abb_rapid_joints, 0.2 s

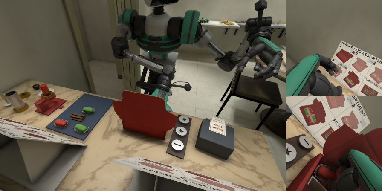R joints 85 -10 -93 62 24 -78 71, 601 150 68, 28 -22 -93, 96 14 25, 12, tips 15 27 125, 15 65 125, 7 44 66, -10 42 58, -21 41 53. L joints 14 54 33 120 55 -78 74, 516 429 312, 61 -50 -61, -64 -77 -1, 34, tips 15 -22 124, 24 -71 126, 6 -71 125, -10 -40 66, -21 -39 60. Torso joints 224. Base. Camera 994 242 512, -75 -27 -61, -34 94 0
T_ROB_R: MoveAbsJ [84.6,-10.5,-92.8,61.7,23.9,-78.0,71.0], vmax, fine, tool0;
T_ROB_R: g_MoveTo 12.3;
T_ROB_R: Set_thumb [14.8,27.4,124.5];
T_ROB_R: Set_index [15.0,64.8,125.4];
T_ROB_R: Set_middle [6.8,44.5,66.0];
T_ROB_R: Set_ring [-9.9,41.8,58.5];
T_ROB_R: Set_little [-21.4,40.7,53.0];
T_ROB_L: MoveAbsJ [14.2,53.6,32.8,119.6,54.8,-77.6,74.4], vmax, fine, tool0;
T_ROB_L: g_MoveTo 34.1;
T_ROB_L: Set_thumb [14.6,-22.2,124.3];
T_ROB_L: Set_index [23.7,-71.4,125.6];
T_ROB_L: Set_middle [6.0,-71.2,124.9];
T_ROB_L: Set_ring [-9.8,-40.3,66.1];
T_ROB_L: Set_little [-21.4,-39.2,59.6];
Set_torso [223.7];
Set_base [0.0,0.0,0.0];

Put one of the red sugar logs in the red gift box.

T_ROB_R: MoveAbsJ [83.3,-11.0,-93.6,60.3,22.7,-77.0,72.0], vmax, fine, tool0;
T_ROB_R: g_MoveTo 0.0;
T_ROB_R: Set_thumb [14.9,32.6,123.5];
T_ROB_R: Set_index [15.3,58.7,124.5];
T_ROB_R: Set_middle [6.8,44.5,66.2];
T_ROB_R: Set_ring [-9.9,41.8,59.5];
T_ROB_R: Set_little [-21.1,40.7,53.1];
T_ROB_L: MoveAbsJ [14.3,53.7,32.9,119.6,54.9,-77.8,74.5], vmax, fine, tool0;
T_ROB_L: g_MoveTo 34.5;
T_ROB_L: Set_thumb [14.7,-22.0,124.3];
T_ROB_L: Set_index [24.2,-70.9,125.7];
T_ROB_L: Set_middle [6.0,-71.4,125.0];
T_ROB_L: Set_ring [-9.9,-40.3,65.4];
T_ROB_L: Set_little [-21.0,-39.1,58.9];
Set_torso [222.7];
Set_base [-0.1,0.1,0.0];
